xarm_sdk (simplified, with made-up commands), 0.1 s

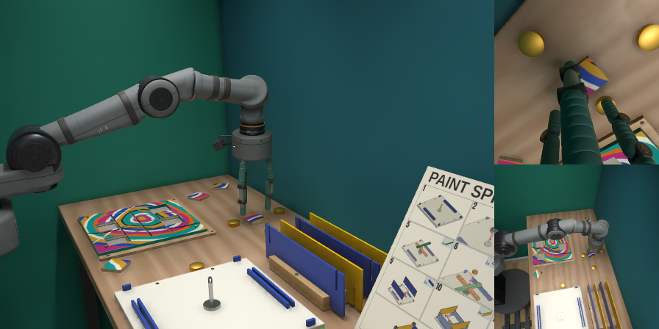R 723 -10 42, -1 9 -100, 2 -100 -9, 68. Base. Camera 138 -1195 522, 42 87 -27, 89 -45 -5
arm.set_servo_cartesian([722.7, -9.9, 41.8, -174.7, 0.3, 1.2])
arm.set_gripper_position(449)
base.move(0.0, 0.0, 0.0)

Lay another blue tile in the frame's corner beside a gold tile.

arm.set_servo_cartesian([723.6, -9.7, 42.1, -174.8, -0.1, 1.2])
base.move(0.0, -0.1, 0.0)
